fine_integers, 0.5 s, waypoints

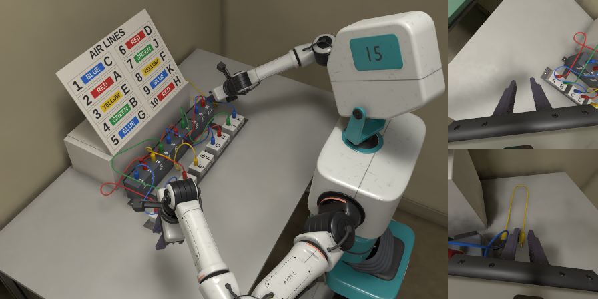R 699 -319 33, 62 -28 -73, -40 -92 0, 23. L 448 376 157, 34 0 -94, 67 -70 25, 36. Base. Camera -19 857 1173, 34 -60 -72, -87 -50 1
69883,-31917,3320,27317,-5704,10688,2349,44832,37586,15698,27339,11536,4856,3551,0,0,0

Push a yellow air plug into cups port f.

70072,-31971,1463,27316,-5682,10721,2349,44821,37572,15709,27338,11533,4856,3551,1,1,0
